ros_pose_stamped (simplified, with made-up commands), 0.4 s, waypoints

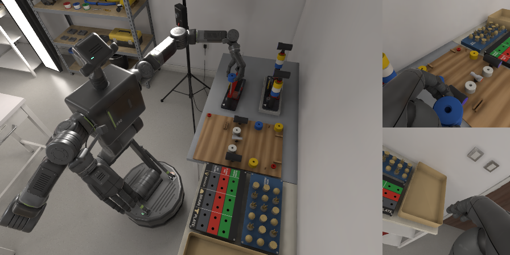R 380 -305 450, 0 0 -100, 100 0 0, 96, tips 15 -12 123, 21 106 124, 4 106 125, -13 107 122, -28 104 102. L 356 574 259, -11 -52 -85, -98 17 2, 38, tips 15 -19 124, 24 -71 126, 6 -72 125, -10 -43 56, -22 -42 51. Base. Camera 743 -402 1126, -36 50 -79, 84 54 -5
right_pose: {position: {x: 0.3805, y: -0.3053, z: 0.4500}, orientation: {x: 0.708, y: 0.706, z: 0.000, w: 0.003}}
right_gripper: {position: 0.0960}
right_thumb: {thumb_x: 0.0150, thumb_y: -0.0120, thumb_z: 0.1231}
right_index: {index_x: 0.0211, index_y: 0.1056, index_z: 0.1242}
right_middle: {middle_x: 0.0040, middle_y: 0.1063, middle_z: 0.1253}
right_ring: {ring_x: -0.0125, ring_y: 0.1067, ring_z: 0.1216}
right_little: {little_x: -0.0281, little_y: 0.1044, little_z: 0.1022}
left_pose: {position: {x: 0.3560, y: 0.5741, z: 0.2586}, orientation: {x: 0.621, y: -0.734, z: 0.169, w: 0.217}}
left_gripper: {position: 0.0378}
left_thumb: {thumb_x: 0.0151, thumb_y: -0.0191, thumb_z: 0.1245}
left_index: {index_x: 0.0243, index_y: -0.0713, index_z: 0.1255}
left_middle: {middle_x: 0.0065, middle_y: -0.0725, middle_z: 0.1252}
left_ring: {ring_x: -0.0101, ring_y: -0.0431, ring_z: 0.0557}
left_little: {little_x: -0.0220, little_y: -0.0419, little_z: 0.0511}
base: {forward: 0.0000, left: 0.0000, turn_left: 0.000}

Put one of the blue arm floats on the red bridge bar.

right_pose: {position: {x: 0.3803, y: -0.3054, z: 0.4500}, orientation: {x: 0.708, y: 0.706, z: 0.001, w: 0.003}}
left_pose: {position: {x: 0.3555, y: 0.5756, z: 0.2310}, orientation: {x: 0.621, y: -0.734, z: 0.169, w: 0.216}}
left_gripper: {position: 0.0228}
left_thumb: {thumb_x: 0.0165, thumb_y: -0.0454, thumb_z: 0.1176}
left_index: {index_x: 0.0219, index_y: -0.0591, index_z: 0.1221}
left_middle: {middle_x: 0.0061, middle_y: -0.0592, middle_z: 0.1209}
left_ring: {ring_x: -0.0102, ring_y: -0.0434, ring_z: 0.0555}
left_little: {little_x: -0.0216, little_y: -0.0419, little_z: 0.0511}
